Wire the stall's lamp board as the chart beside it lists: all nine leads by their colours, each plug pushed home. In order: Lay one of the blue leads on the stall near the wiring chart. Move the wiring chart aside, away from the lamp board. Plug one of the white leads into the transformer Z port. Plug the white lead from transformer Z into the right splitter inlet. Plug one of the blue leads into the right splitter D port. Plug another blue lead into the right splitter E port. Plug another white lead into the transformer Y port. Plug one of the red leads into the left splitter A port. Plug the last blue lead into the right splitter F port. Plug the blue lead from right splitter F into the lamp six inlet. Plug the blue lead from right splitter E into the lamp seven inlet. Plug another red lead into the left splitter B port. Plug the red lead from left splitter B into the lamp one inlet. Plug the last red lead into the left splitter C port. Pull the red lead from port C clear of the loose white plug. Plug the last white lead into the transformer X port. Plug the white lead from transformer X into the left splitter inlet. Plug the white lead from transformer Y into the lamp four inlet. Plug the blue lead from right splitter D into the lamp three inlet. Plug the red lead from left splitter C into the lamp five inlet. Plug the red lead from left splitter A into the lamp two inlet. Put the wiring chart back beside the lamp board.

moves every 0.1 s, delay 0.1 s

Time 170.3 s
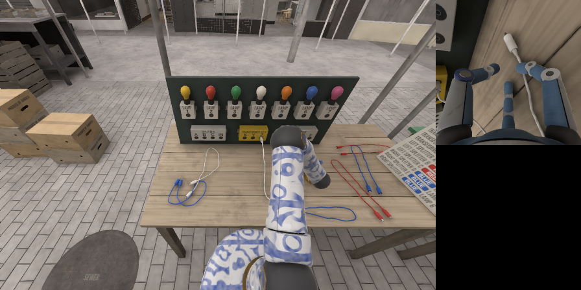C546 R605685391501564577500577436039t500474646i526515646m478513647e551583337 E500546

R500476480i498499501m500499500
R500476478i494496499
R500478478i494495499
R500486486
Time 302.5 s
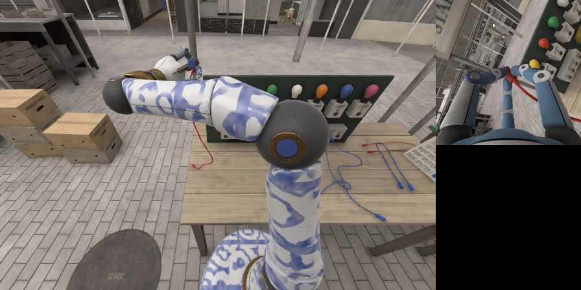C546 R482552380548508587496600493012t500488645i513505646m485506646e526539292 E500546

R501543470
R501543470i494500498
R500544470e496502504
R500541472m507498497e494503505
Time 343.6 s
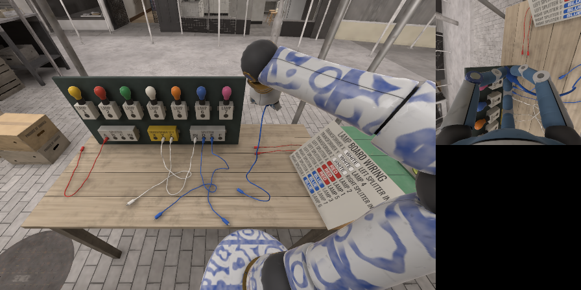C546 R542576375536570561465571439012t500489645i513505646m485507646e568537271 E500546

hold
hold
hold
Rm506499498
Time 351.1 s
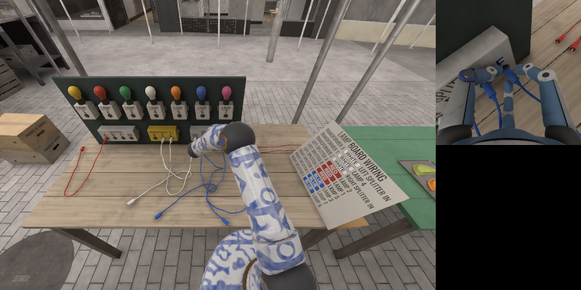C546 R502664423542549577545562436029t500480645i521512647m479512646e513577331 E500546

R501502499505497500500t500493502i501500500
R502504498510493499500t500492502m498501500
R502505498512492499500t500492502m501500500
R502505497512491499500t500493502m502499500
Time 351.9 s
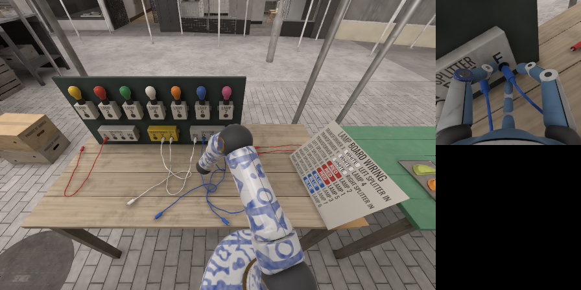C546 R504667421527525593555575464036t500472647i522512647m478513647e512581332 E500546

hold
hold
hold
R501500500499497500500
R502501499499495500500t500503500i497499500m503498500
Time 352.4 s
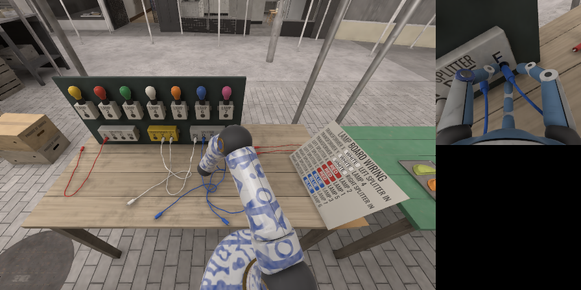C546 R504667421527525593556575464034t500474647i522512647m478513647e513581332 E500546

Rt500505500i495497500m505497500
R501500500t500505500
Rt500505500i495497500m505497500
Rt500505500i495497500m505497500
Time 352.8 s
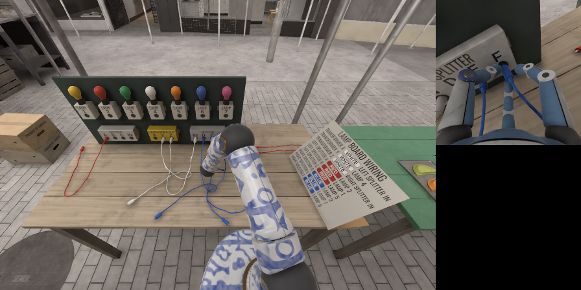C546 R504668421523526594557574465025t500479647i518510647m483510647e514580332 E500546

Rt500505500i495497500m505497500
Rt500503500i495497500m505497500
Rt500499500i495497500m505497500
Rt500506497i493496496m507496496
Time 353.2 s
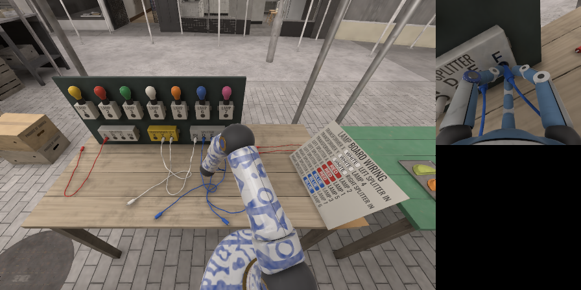C546 R504667421523526594557575465015t500483647i513507647m487508648e514580332 E500546

Rt500517492i481489487m519489487
Rt500527484i470484475m530483475
Rt500528482i468482472m532482472
R501500499499500500500
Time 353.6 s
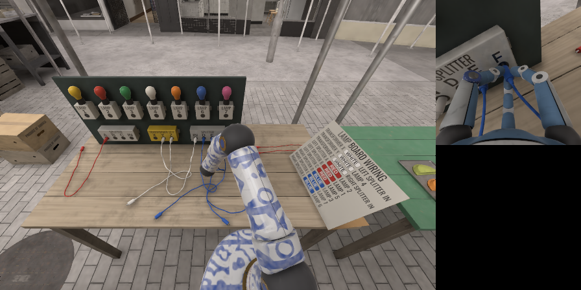C546 R504667421523526594557575466010t500485646i511506646m489506646e514580332 E500546

R500500500496501500500i469482474
R500499501493502500500t500526484
R500499505m531481473
R501500509497501500500
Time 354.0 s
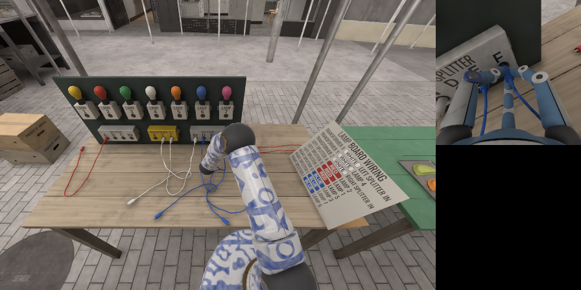C545 R504667421524531592557573461010t500486645i511506646m490507646e514578332 E500546

R501500512
R502501514
R502501513499500500500
R501501509498500500500
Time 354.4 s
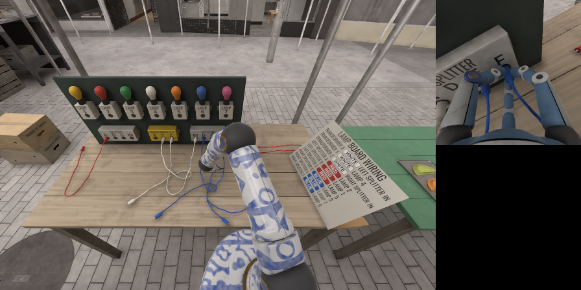C545 R504667424525532591556572459010t500487645i510507646m490507646e514578333 E500546

R501501504499500500500
R501501499501500500500
R501501499
hold
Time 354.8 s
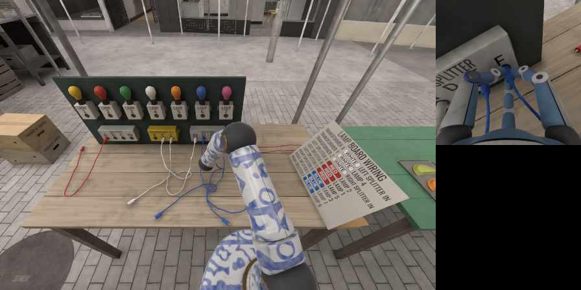C546 R504667423524532592557572460010t500486645i511506646m490507646e514578331 E500546

R501501501500500500500
hold
hold
Rt500520488i475486481m525485481
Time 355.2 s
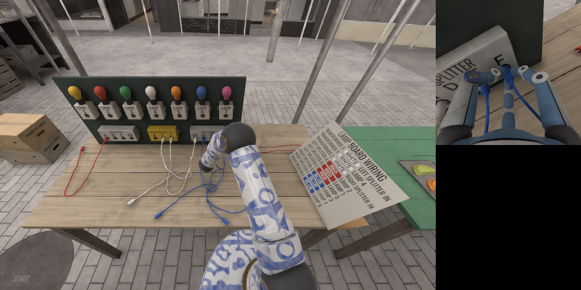C546 R504667423524532592557572460010t500486645i511506646m490507646e514578332 E500546

Rt500507497i491495495m509495495
Rt500499500i500500501m499500500
Rt500499500i501500500m499500500
Rt500499500i501501500m499501500
Rt500499499i501501499m499501499
R501500500t500494500i506504500m494504500
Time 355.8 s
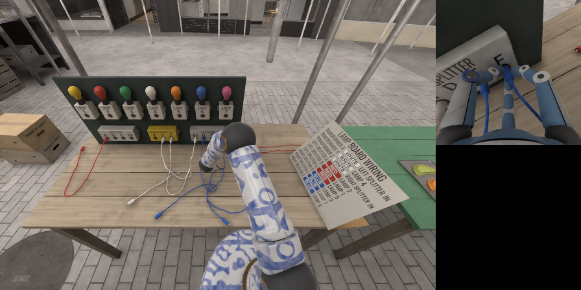C546 R504667423524532592557572460016t500483645i513508646m487508646e514578332 E500546

Rt500490501i509505500m491505500
Rt500489501
Rt500495501m495502500
R499499500i502501500
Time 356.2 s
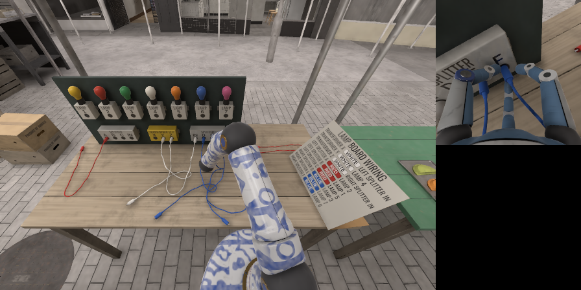C546 R504667423524532592557572460033t500475645i521512646m479513646e514578332 E500546

R497496496t500497501
R494492489t500497501
R489485477t500500501
R484479467t500501500
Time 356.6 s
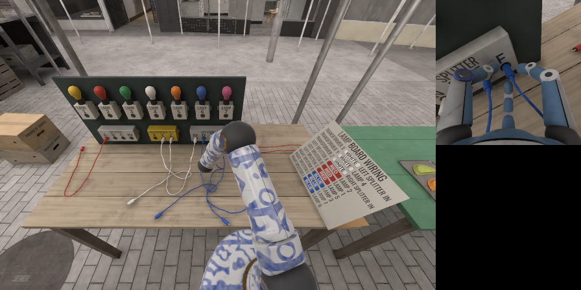C546 R501664418524532592557572460036t500473647i522513646m478513646e513574329 E500546

R482476462
R482477464t500501500e495477481
R489486477
hold
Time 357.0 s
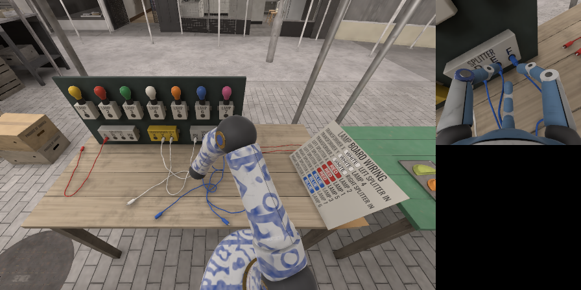C545 R495655404524532592556572460035t500474647i522513646m478513646e511565322 E500546

R499499500
hold
hold
R500500500
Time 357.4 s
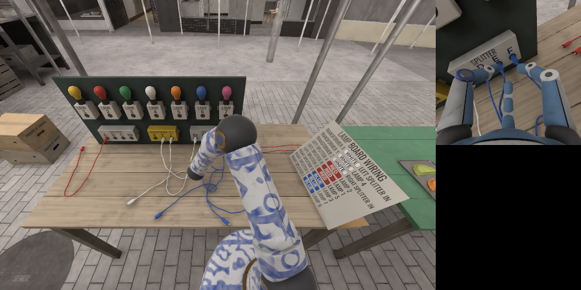C546 R495655404524532592556572460035t500474647i522513646m478513646e511565322 E500546

R500501499
R503503495499502502500
R511510485498508508500
R521520471497517516500e498499499
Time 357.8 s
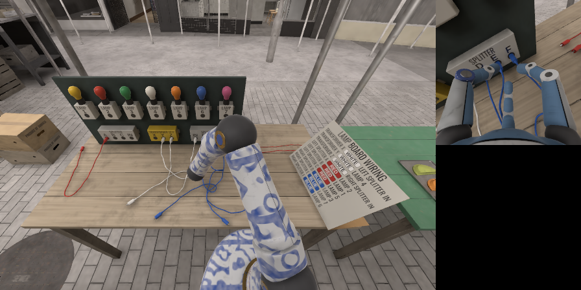C546 R497657401527534590551574456035t500474647i522513646m478513646e511565322 E500546

R531529454496526522500e496498497
R540533438497534526500e496497496
R547532424499541526500e497497495
R550527416503546523500e496497495
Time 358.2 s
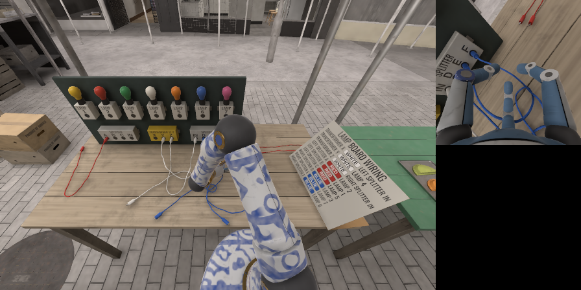C546 R516672373552552568491582444035t500474647i522513646m478513646e510564320 E500546

R548519413506547518500e496498496
R544510417507544512500e497497497
R538503429508538507500e498497497
R528499446507530503500
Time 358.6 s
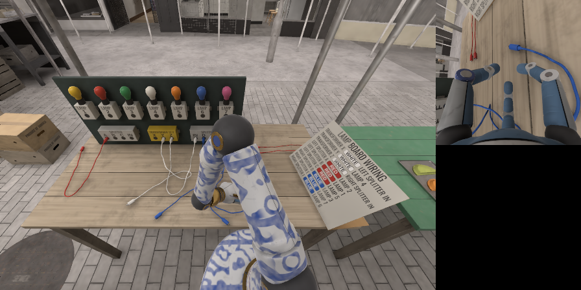C546 R533676340573557539451582471035t500474647i522513646m478513646e508562318 E500546

R517498466504519501500
R508499485501509500500
hold
R500500499
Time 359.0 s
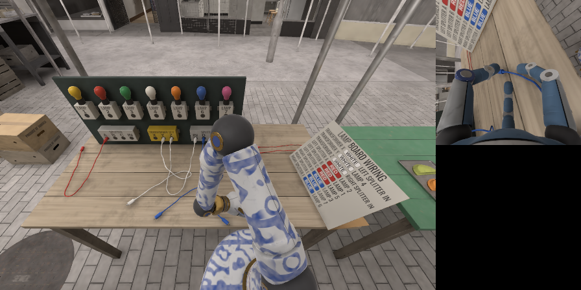C546 R536676334576556532448583479035t500474647i522513646m478513646e508562318 E500546

hold
hold
hold
B497501500
B485502500
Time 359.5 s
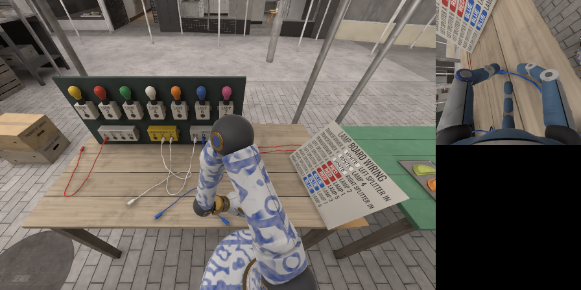C546 R536676334577556531448583478035t500474647i522513646m478513646e508562318 E500546

B469503500
B456505501
R500499499501500500500 B451506501
B453505500
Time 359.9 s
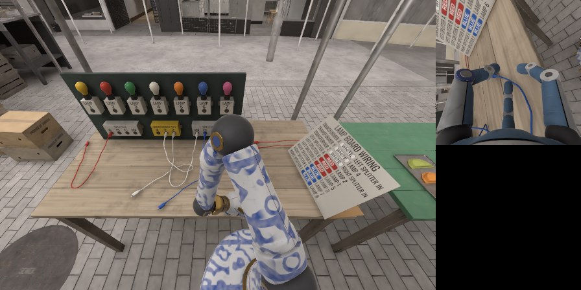C545 R536675334577556531448583479035t500474647i522513646m478513646e509562321 E500546

B461504500
B475503500
hold
hold
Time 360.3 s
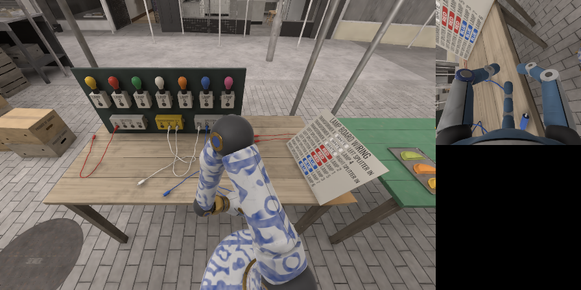C545 R536675334577556532448583479035t500474647i522513646m478513646e508562318 E500546

hold
hold
hold
hold
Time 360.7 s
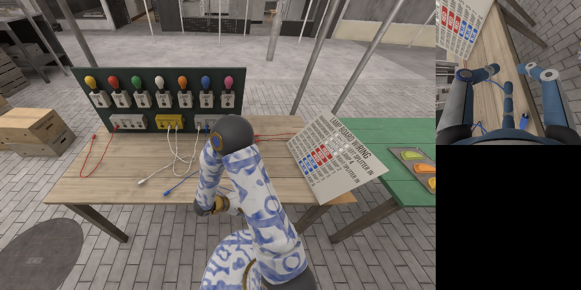C546 R536676334577556531448583479035t500474647i522513646m478513646e508562318 E500546

hold
hold
R500500501
R502500507500497500500
R506500517501493500500
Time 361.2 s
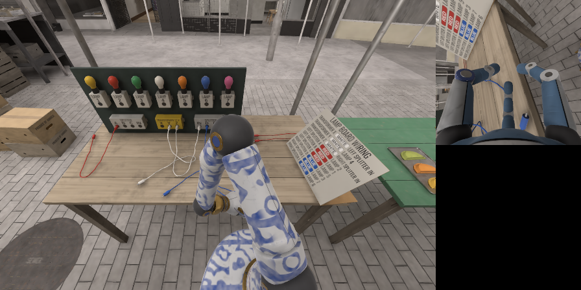C546 R536676335576556533449583478035t500474647i522513646m478513646e508562318 E500546

R510499528502488500500e513499505
R513499537502483500500e519498507
R514499541501478500500e522497507
R512499541501475500500e523497506
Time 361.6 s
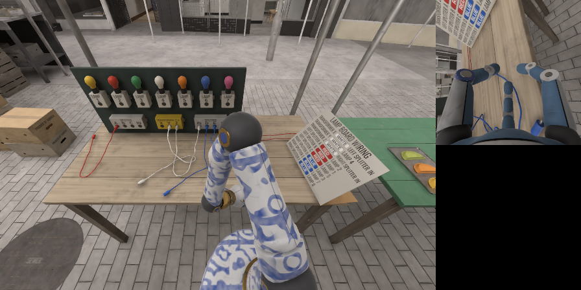C546 R541675352565555552456583467035t500474647i522513646m478513646e515561320 E500546

R510499538500475500500e524497506
R507500532500476500500e524497505
R505500524500478500500e522498504
R502500516499481500500e519498502
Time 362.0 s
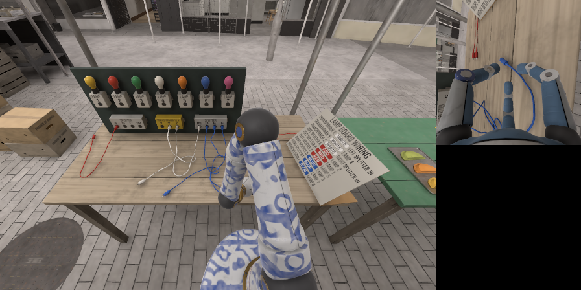C546 R543675364548555568468583455035t500474647i522513646m478513646e524561322 E500546

R501500510499486500500
R500500505500492501500
hold
R500500500500499500500
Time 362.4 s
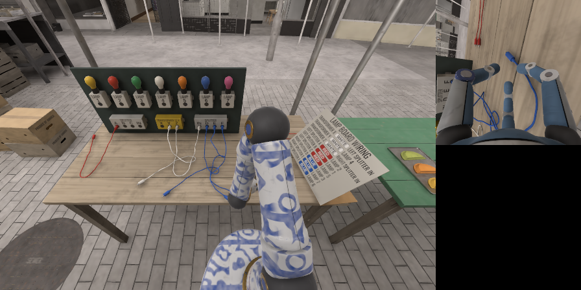C546 R543676367539556573474583451035t500474647i522513646m478513646e528560323 E500546

hold
hold
R508507513
R516514527
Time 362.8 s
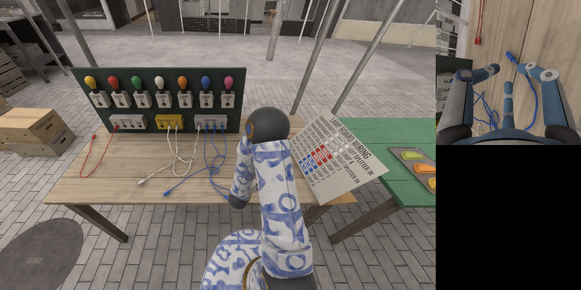C545 R544677368539556573474583450035t500474647i522513646m478513646e529561324 E500546

R519517534
R518515531500499500500
R511509520
hold
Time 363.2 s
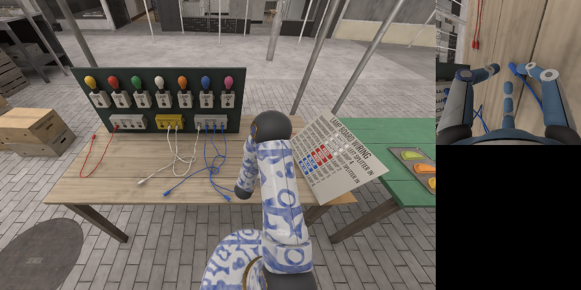C546 R551683380538556573475583450035t500474647i522513646m478513646e534567329 E500546

R500500501
hold
R501501500
R501505503
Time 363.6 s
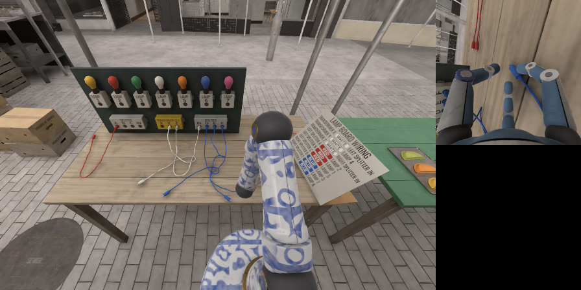C546 R551683381538556574475583450035t500474647i522513646m478513646e534567329 E500546

R502510505
R502513505
R501512502
R500511499
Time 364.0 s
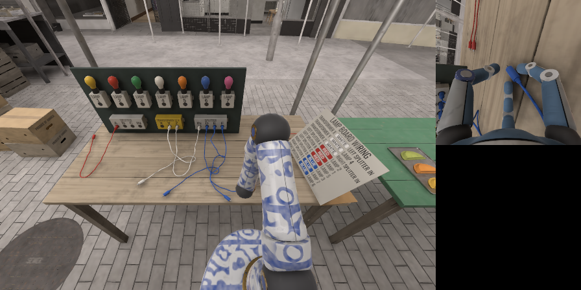C546 R552687382538556574475583450033t500474647i522511646m478511646e534572332 E500546

R500510500i501502501m499502501
R501509501t500503500i498503502m502503502
Rt500506500i496504502m504504502
Ri495505502
